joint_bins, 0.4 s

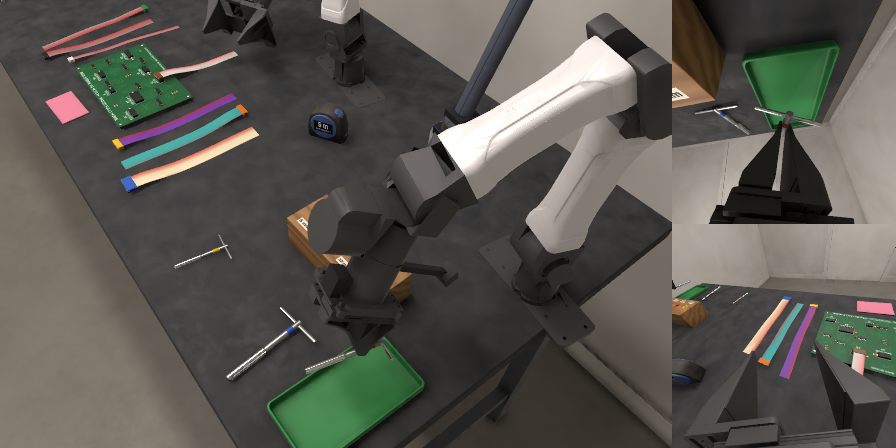R joints -63 5 136 64 24 61, 293 -383 128, 74 56 -37, 61 -79 4, 75. L joints 8 -9 127 33 103 -5, 365 298 75, 51 15 -85, 10 97 24, 7. Camera 554 585 737, -29 -56 -77, -89 46 0

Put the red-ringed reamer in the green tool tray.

128 128 128 128 128 128 255 102 134 138 113 104 171 0
